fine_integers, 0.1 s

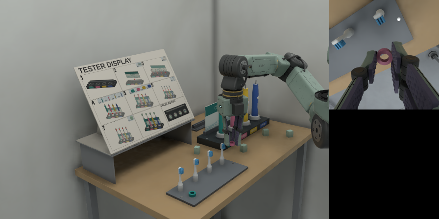R 505 123 969, 0 1 -100, -50 -87 -1, 20. Base. Camera -83 1053 1442, 66 -69 -31, -73 -68 -4
50518,12350,96943,-30257,8071,17,1969,0,0,0

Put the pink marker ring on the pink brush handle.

53336,7807,99243,-30349,8102,11,6,0,-4,-1
